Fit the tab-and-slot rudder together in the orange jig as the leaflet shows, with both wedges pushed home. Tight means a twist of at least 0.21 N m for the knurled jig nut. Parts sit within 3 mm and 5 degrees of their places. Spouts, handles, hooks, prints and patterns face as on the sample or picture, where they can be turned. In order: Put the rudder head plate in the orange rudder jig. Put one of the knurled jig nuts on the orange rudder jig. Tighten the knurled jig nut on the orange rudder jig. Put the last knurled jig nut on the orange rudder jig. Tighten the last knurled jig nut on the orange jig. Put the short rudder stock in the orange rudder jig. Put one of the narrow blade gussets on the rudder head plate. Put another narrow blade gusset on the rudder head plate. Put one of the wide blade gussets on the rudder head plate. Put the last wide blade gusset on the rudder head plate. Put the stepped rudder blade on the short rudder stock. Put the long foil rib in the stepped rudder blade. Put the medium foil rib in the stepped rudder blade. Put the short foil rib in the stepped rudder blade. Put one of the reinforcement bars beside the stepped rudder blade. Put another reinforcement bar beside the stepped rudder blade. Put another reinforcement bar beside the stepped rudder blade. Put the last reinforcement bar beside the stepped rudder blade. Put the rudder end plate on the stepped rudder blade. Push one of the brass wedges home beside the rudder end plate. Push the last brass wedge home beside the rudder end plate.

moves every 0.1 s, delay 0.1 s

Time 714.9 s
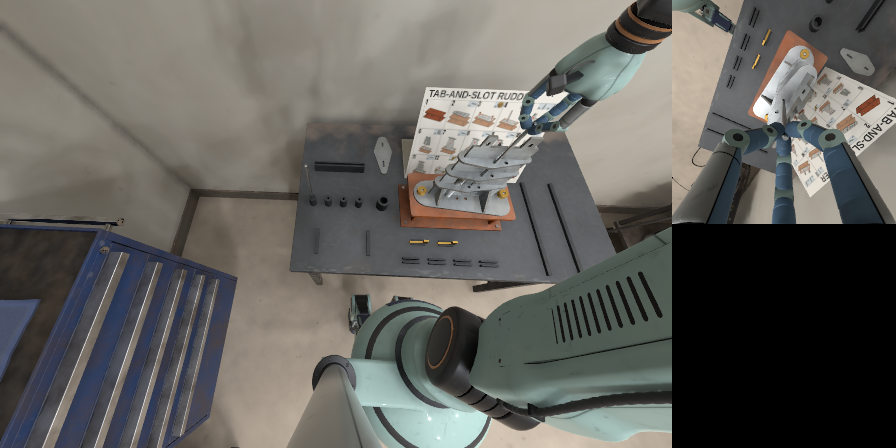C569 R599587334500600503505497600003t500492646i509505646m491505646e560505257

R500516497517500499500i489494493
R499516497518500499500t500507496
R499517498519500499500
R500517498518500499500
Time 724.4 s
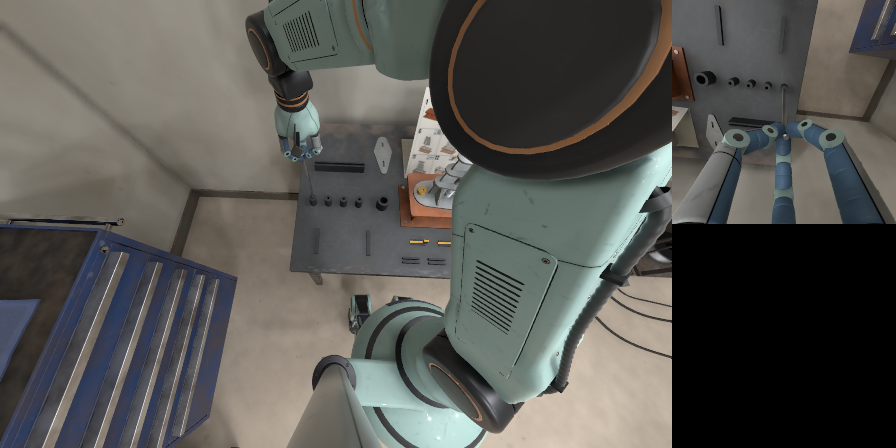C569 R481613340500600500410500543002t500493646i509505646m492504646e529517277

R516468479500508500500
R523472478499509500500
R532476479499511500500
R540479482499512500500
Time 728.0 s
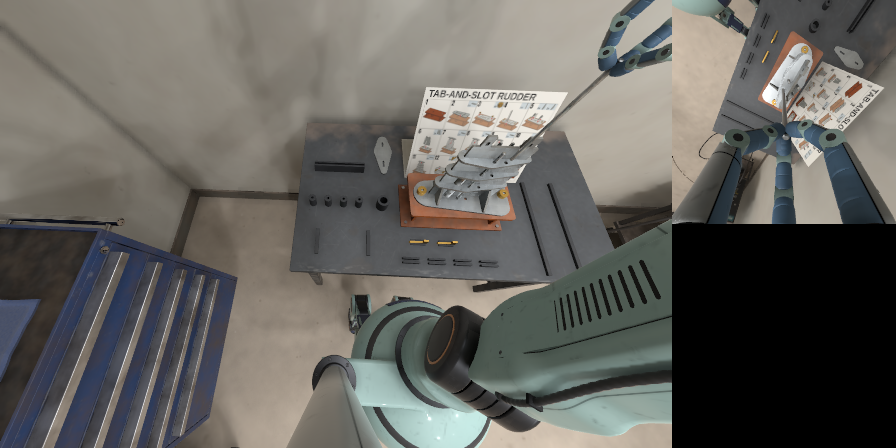C569 R606556334500600500504500600002t500493646i509506646m493504646e563507259

R499506501
R499506500
R499505500
R499505500
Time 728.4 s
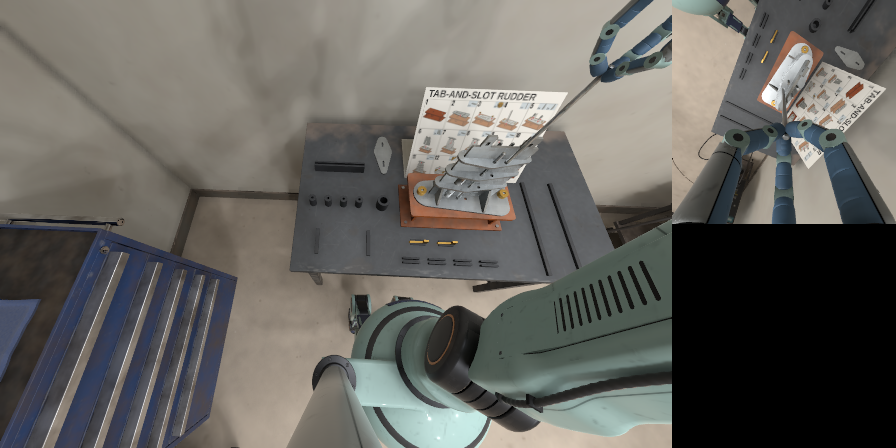C569 R605559335500600500504500600002t500493646i509506646m493504646e563506259

R500506500
R500504500
R500502500
hold
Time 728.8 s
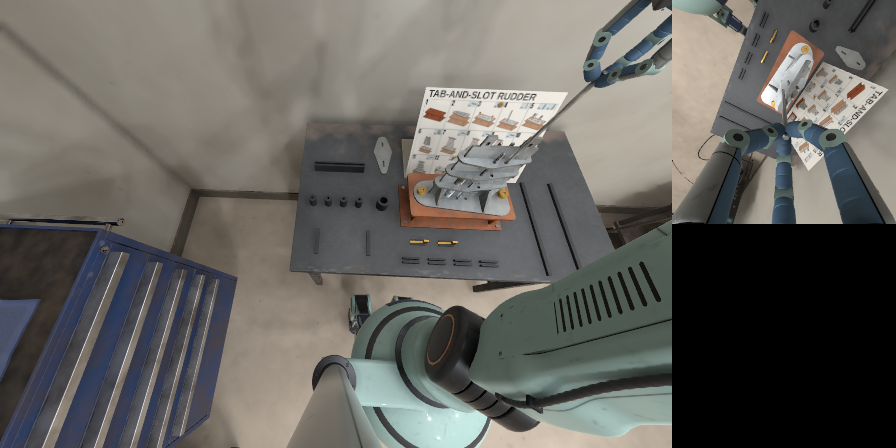C569 R605561335500600500504500600002t500493646i509506646m493504646e563506259

hold
hold
R501507500
R501515499501500500500t501513492i480488485m519493487
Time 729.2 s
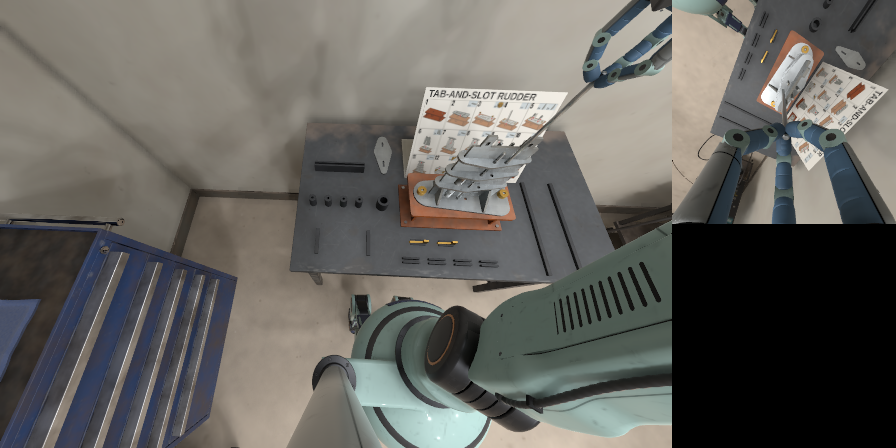C569 R605562335500600500504500600002t500493646i509506646m493504646e563506259

R501521499t501511494i482489487m517495490
R501523499t501509495i484490489m515496492
R500524500t501508496i485491490m514496493
R500524500t501508496i485492491m512496493
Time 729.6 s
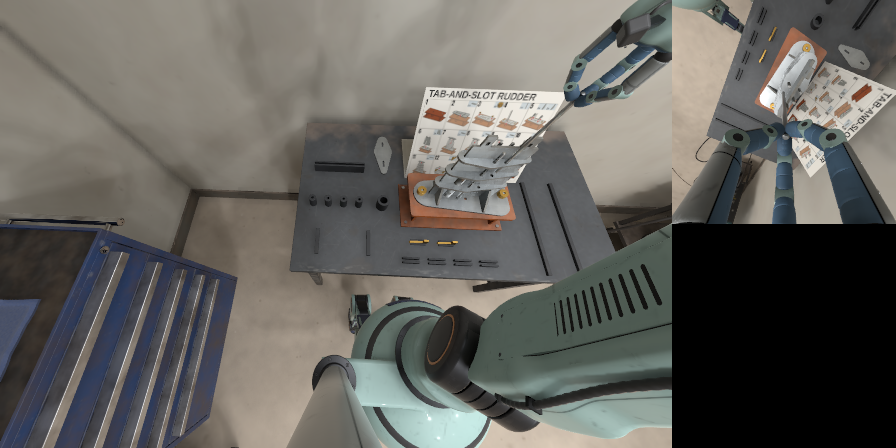C569 R606571334500600501504499600002t500492646i509505646m493505646e562506258

R500525500t501507496i486493491m512496493
R500525500t501507496m511496494
R500524500501500500500t501507496i487493492
R500523500503500500500
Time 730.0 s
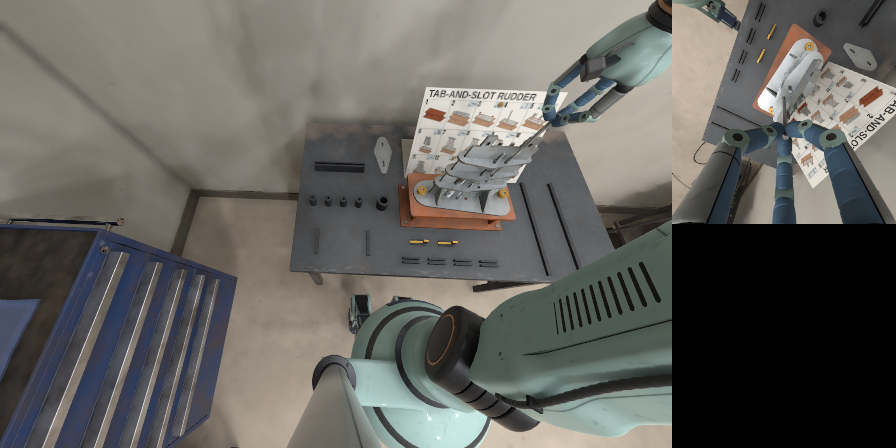C569 R606582334500600501504499600003t500492646i509506646m492505646e563506259

R500520499508500499500t501507497m510496495
R500516498513500499500t501506497
R499515496517500499500t501506497i488493493
R499517496519500500500t501506497
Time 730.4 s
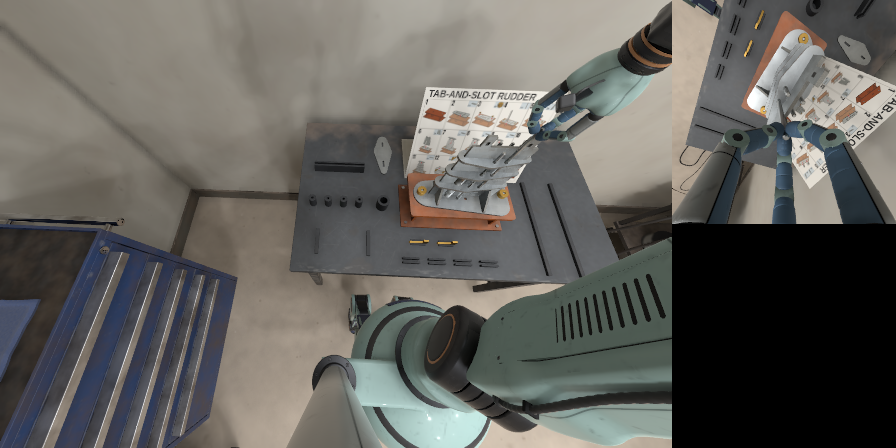C569 R606591334500599515504485599003t500492646i509506646m492505646e561505255

R500517497519500500500t501506497
R500517498518500499500
R500516498516501499500
R500515498513501499500
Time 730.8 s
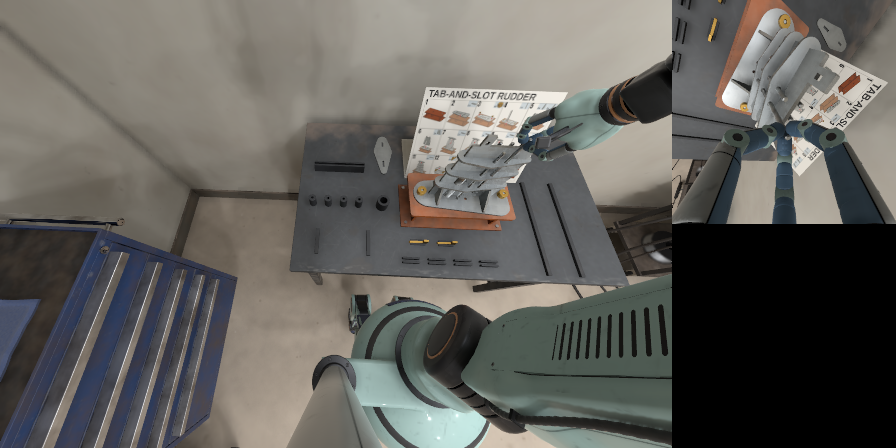C569 R606598334501591541504459591003t500492646i510506646m492506647e556503247

R501516499509500499500
R501516500505500500500
R500514500502500500500t501505498i486494491m511495493
R499512500500500500500
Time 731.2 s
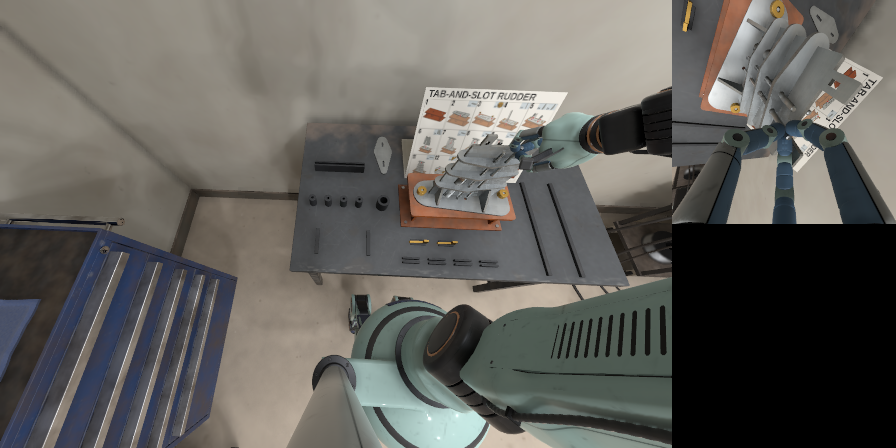C569 R606605334502586551504449586003t500493645i510505646m492506647e556503247

R499509501
R500507501t501504498i486495492
hold
R500501500
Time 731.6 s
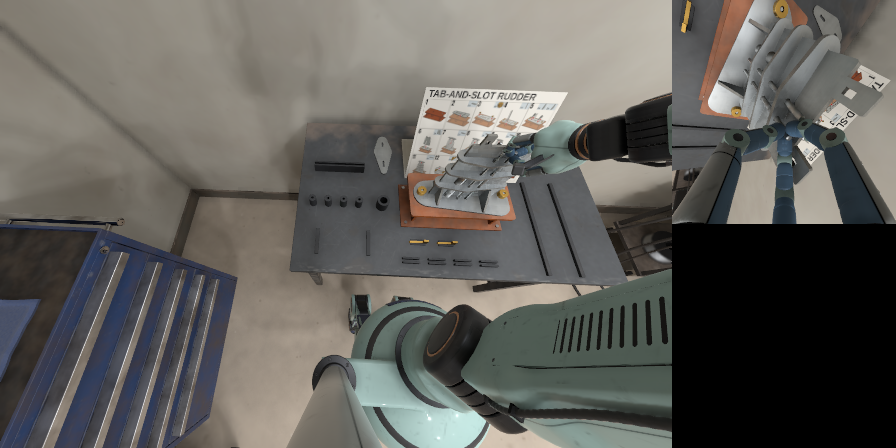C569 R606608334502586551504449586003t500493645i510505646m491506647e557503249

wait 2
Rt501502499i493498496m506497496
Rt500499500i500499500m501500500
Rt500498500i502501500m498501500
Rt500496500i503502500m496502500
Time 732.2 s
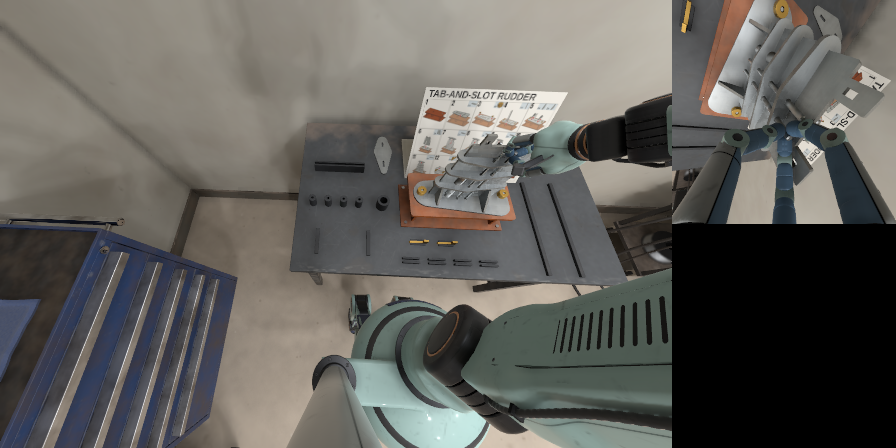C569 R606608334502586551504449586005t500492645i511506647m491506647e558503249

Rt500495500i504502499
Ri503502500m497502500
Ri503501500m497502500
Rm497502500
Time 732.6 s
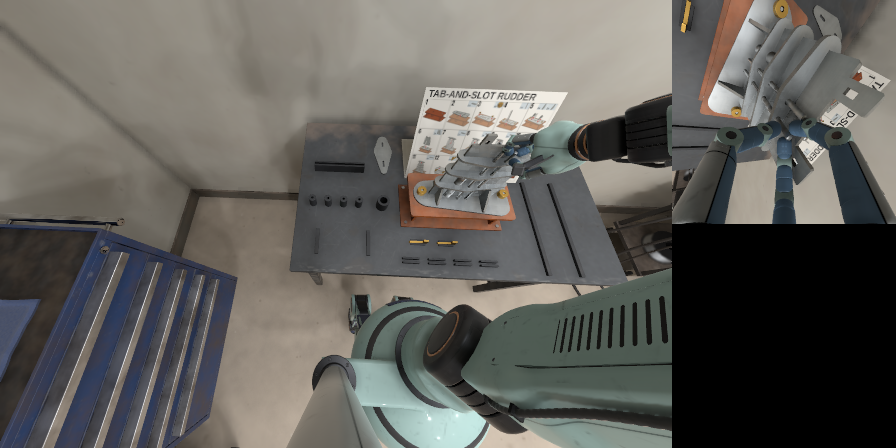C569 R606608334502586551504449586012t500487645i513508646m488508646e557503249

Ri503501500m498502500
Ri504501501m498502501
hold
R499500499m499502501
R499496498i504499501
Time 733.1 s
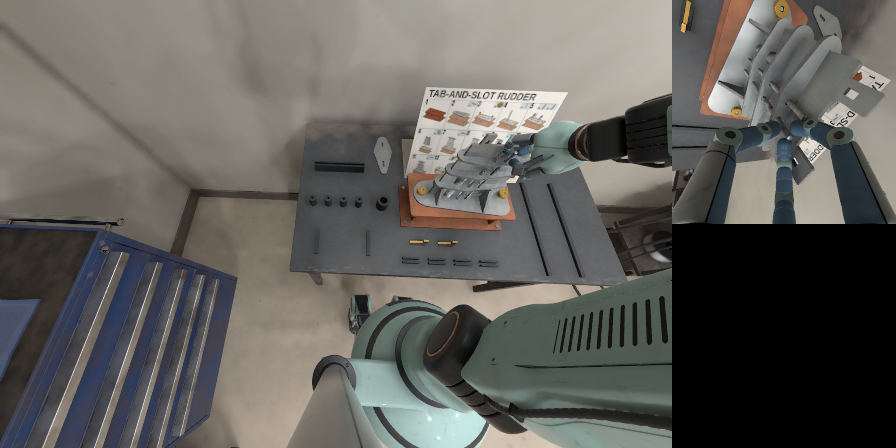C569 R606608334502586551504449586015t500487645i514509646m486509646e557503249

R499489497
R500484496
R500483496i498499500
R500488497i497499500m501500500
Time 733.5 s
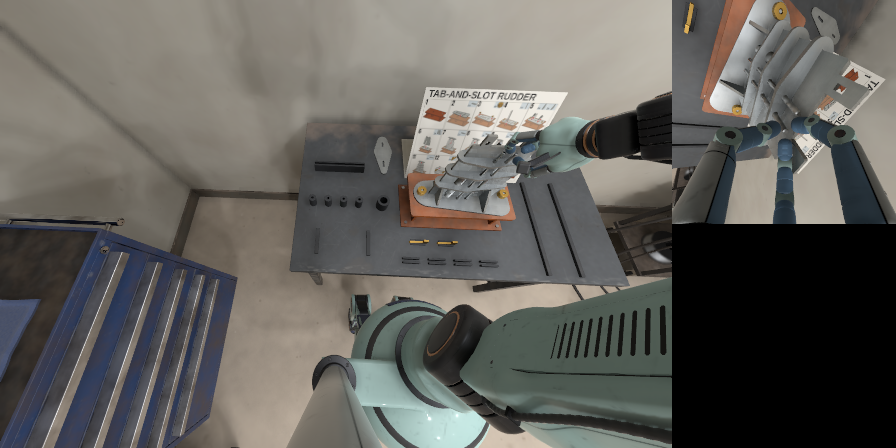C569 R606604332502586551504449586017t500487645i517508646m485510647e555503246

Rt500499501i497500500m501499500
R501499500t500498501
Rt500497501m500498500
hold
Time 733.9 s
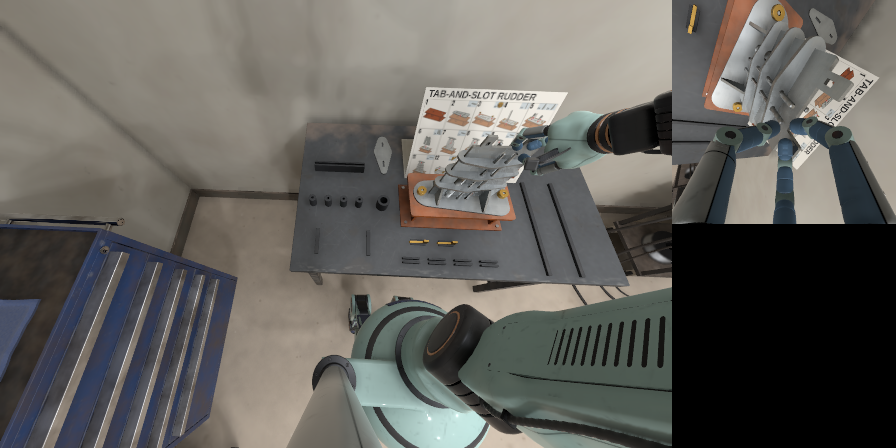C569 R606601332502586551504449586016t500486646i515508646m486510647e554503244

R499495501t500487500i510506500m490505499
R498485502t500476500i520512500m480511500
R490476509499501499500t500466500i529517500m471517500
R476471521498502498500t500463500i534520500m464521500
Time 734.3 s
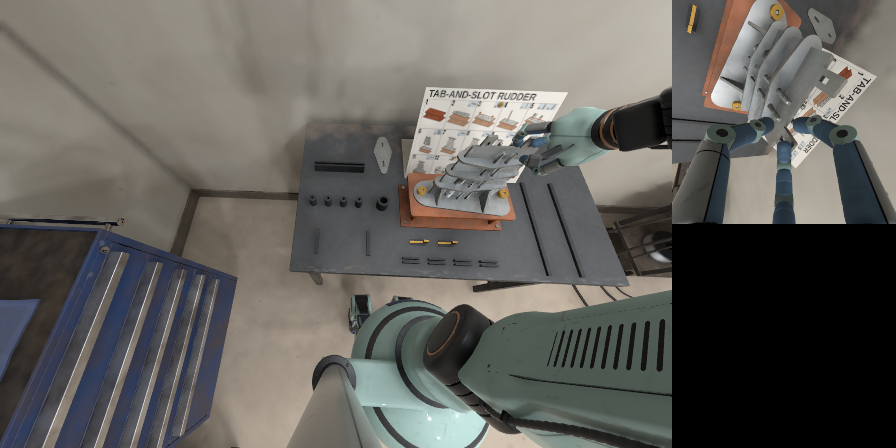C569 R605598332502586551504449586034t500474647i521512646m479512646e553503243

R465470531498503497500t500472500i526515500m472516499
R460470535498504497500m483509499
R459481537498505496500m494503499
R459501537498506496500
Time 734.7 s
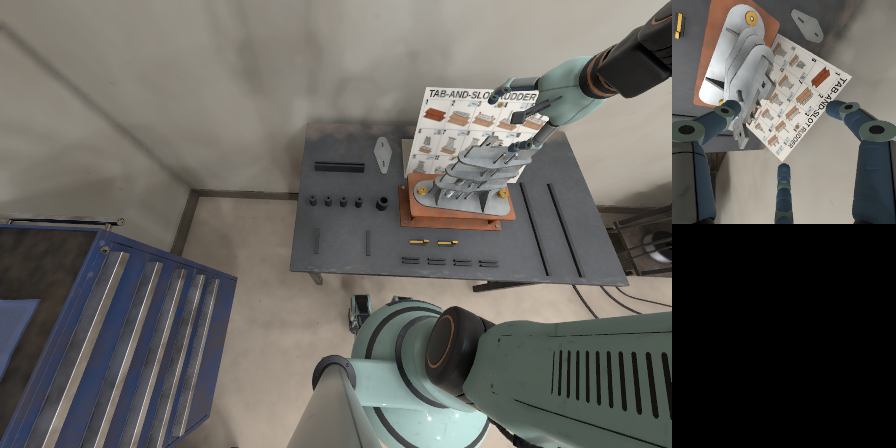C569 R592585344508587548506452587110t500437647i554531647m445532647e552502239

R463523534499506496500
R472543527499505496500
R479554520499504496500
R481559517499504497500
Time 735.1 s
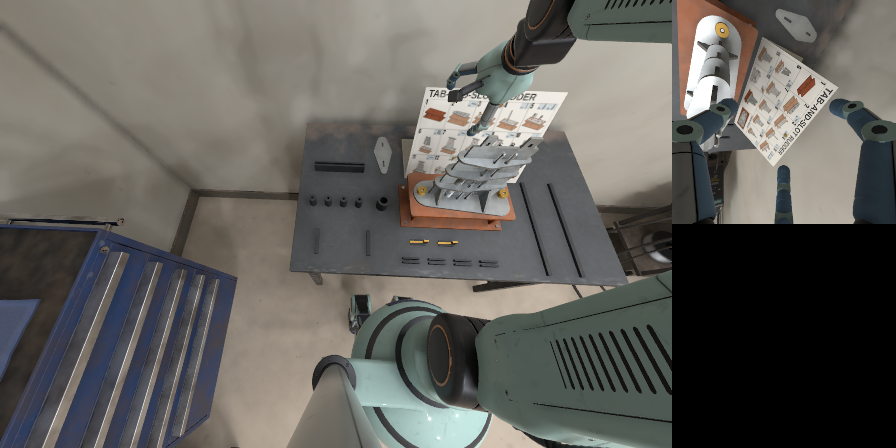C569 R577593358518588544509454588114t500435647i556532647m443532647e555504250

R482559517499504497500
R482558516499504497500
R482558516499504496500
R482557517499504496500
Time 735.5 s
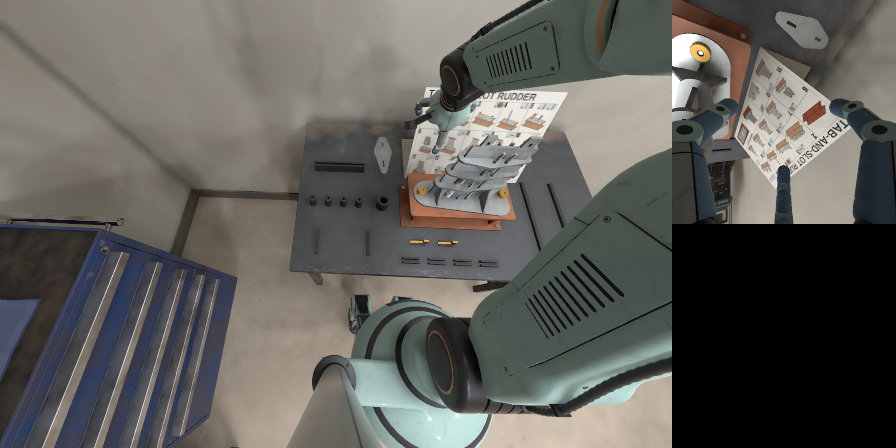C569 R568619365525588541512455589114t500435647i556532647m443532647e554510271

R483554516499504497500
R484549514499504497500
R488538511500503498500
R492526508500502499500
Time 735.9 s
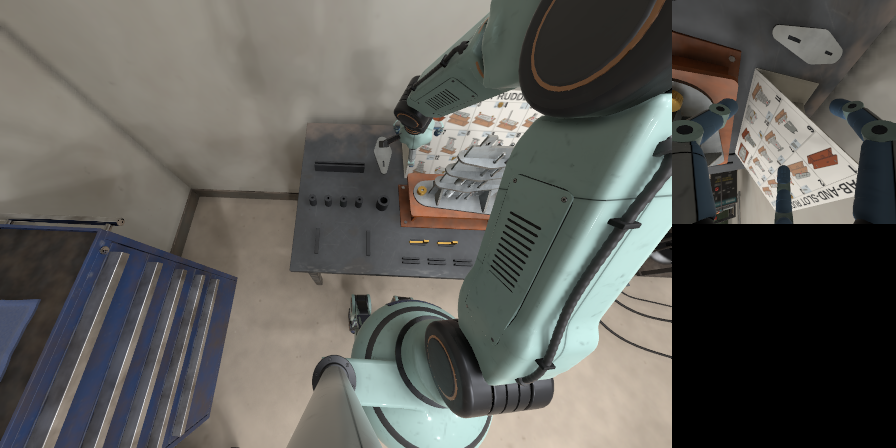C569 R561643372532587537515456589114t500435647i556532647m443532647e549523291

R496514504500501499500
R498505502
hold
hold
